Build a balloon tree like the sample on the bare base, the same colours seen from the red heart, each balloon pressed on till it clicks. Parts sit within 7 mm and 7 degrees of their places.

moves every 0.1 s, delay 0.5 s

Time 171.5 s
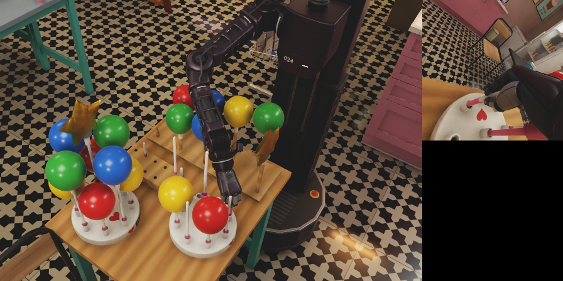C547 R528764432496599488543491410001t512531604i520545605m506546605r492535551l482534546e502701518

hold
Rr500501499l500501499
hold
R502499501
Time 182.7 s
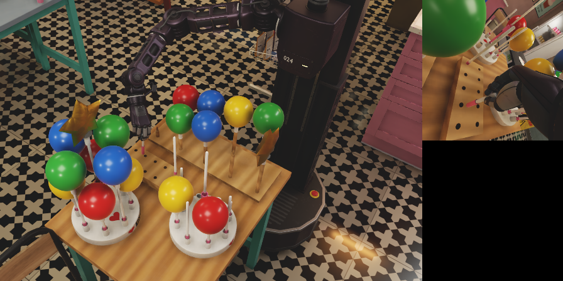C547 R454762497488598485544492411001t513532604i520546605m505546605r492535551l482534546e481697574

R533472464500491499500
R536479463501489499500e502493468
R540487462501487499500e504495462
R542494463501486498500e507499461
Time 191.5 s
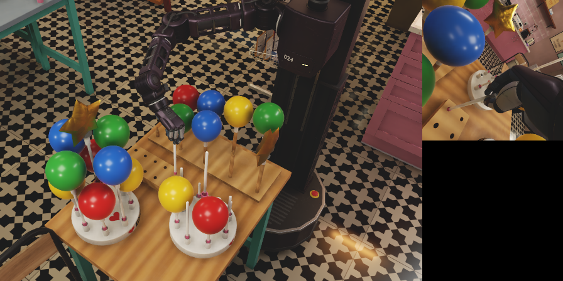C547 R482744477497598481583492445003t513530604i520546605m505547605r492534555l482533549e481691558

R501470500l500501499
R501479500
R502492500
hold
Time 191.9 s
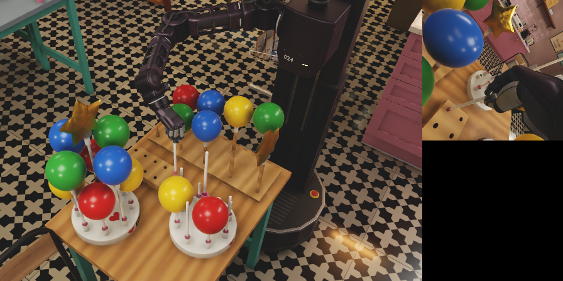C547 R482742477497598481583492445002t513531604i520545605m505547604r492534553l482533548e481691558

hold
R504498498e500496499
R509496495m500499500
R514495492
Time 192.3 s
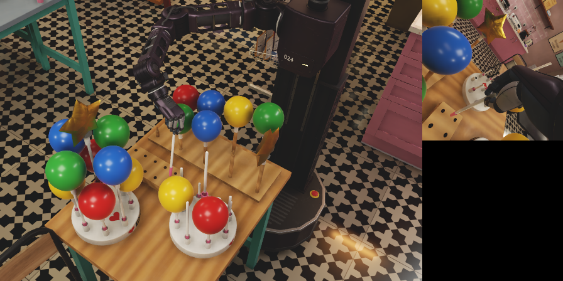C547 R482732477497598481583492445002t513531604i519545605m505546604r492534551l482534546e481687559

R517495489
R522494485501500499500
R528493480
R533493476
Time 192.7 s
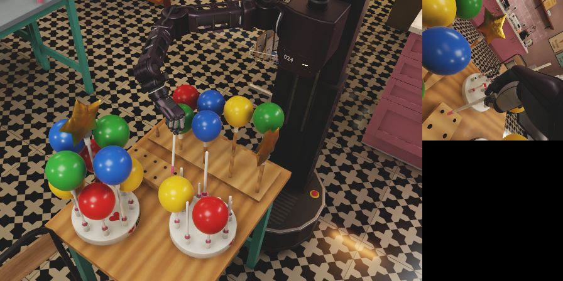C547 R483732476497598481583492445002t513531604i519545605m505547604r492534551l482534546e481686559

R537493474501500499500e507492476
R538495473
R537495472501500499500
R534497474
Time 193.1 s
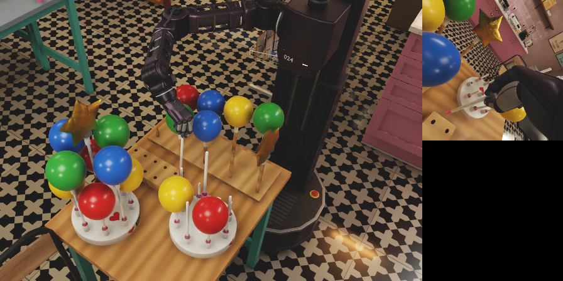C547 R490730471498598482583492445002t513531604i519545605m505546605r492534551l482534546e481685555

R531499477
R525499482500500499500
R519499486
R514500490500500500500
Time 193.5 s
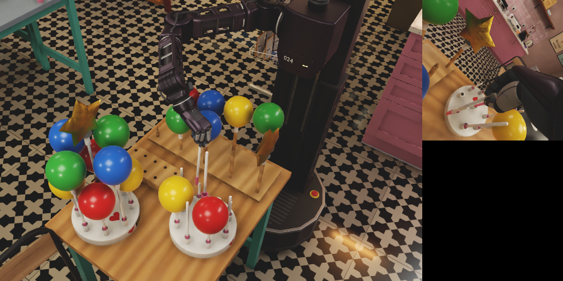C547 R505727459499599484583492445002t513531604i519545605m505546605r492534551l482534546e484683544

R510500493
R507500497
R503499499
R501499500500500500500
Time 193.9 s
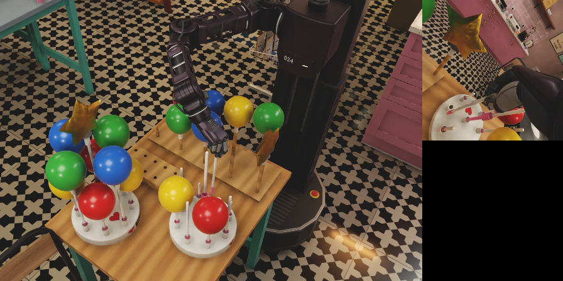C547 R516727450500599485583491445002t513531604i519545605m505546605r492534551l482534546e488683533

hold
R502500501
hold
R503501501
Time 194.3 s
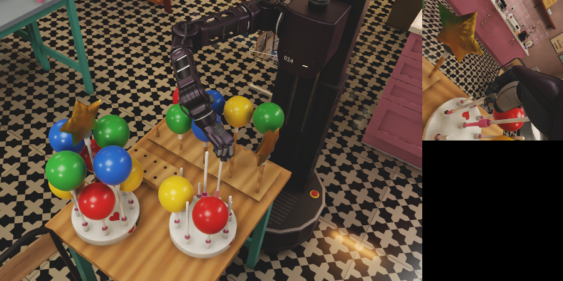C547 R519727447500599485583491445002t513531604i519545605m505546605r492534551l482534546e490683530

R503501501
R503501501
R503501501
R503501501
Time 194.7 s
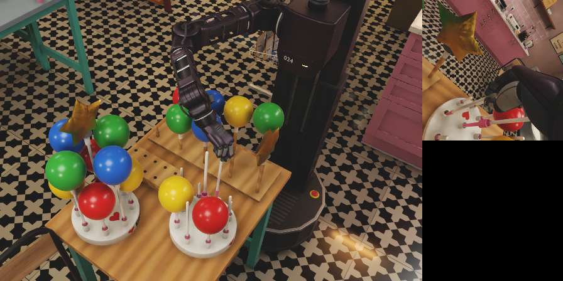C547 R519727447500599485583491445002t513531604i519545605m505546605r492534551l482534546e490683530

R503501501t501502500
R503501501
hold
Ri500498499
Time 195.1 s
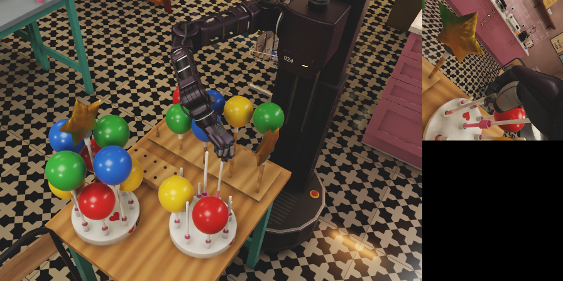C547 R520728447500599485583491445002t513531604i519545605m505546605r492534551l482534546e490683530

Rm500498500
hold
Rt500503499i500498500
hold
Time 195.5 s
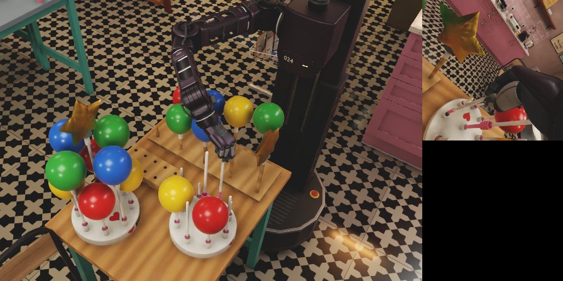C547 R520728447500599485583491445002t513531604i519545605m505546605r492534551l482534546e490684530

hold
Rm500498499
Rt500503499
hold
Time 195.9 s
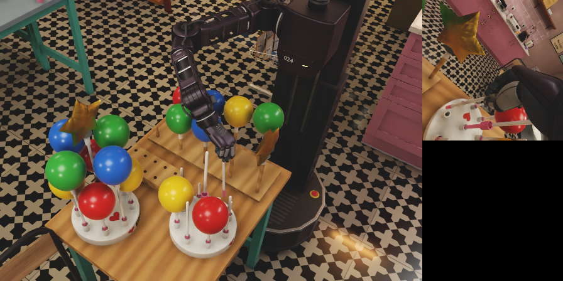C547 R520729447500599485583491445002t513531604i520545605m505546605r492534551l482534546e490684530

hold
hold
hold
hold
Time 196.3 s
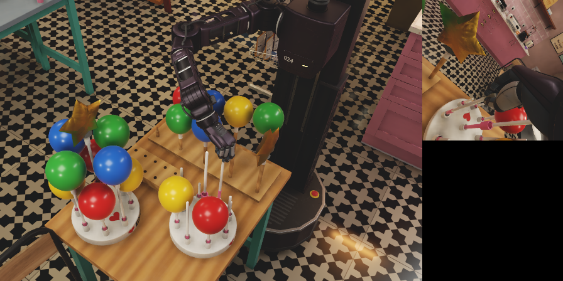C547 R520729447500599485583491445001t513531604i520545605m505546605r492534551l482534546e490684530

hold
hold
hold
hold
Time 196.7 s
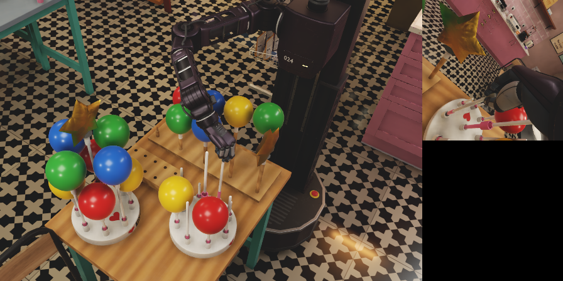C547 R520729447500599485583491445001t513531604i520545605m505546605r492534551l482534546e490684530

hold
hold
hold
hold
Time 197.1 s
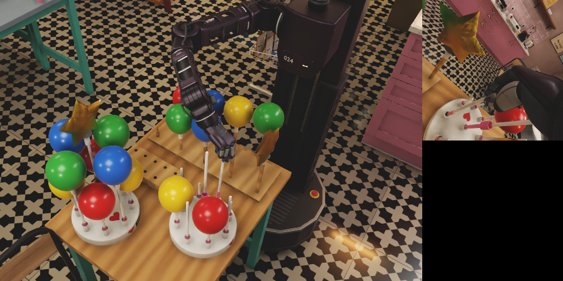C547 R520729447500599485583491445001t513531604i520545605m505546605r492534551l482534546e490684530

hold
hold
R502501501e500496499
R502503501e500499500
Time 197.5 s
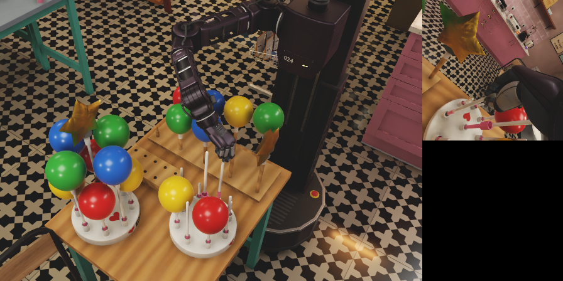C547 R520729447500599485583491445001t513531604i520545605m505546605r492534551l482534546e490684530

R501504500e500502501
R501506500e500504500
R501506500
R501506499501500500500
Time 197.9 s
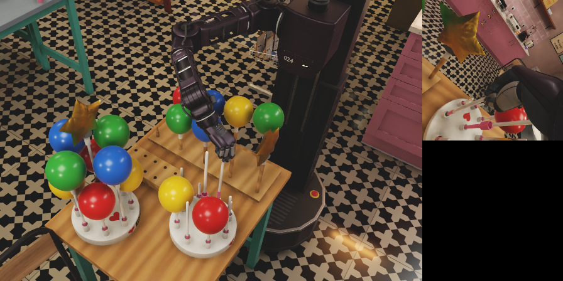C547 R520729447500599485583491445001t513531604i520545605m505546605r492534551l482534546e490684530

R500507498502500499500
R500508497
R500505498
hold
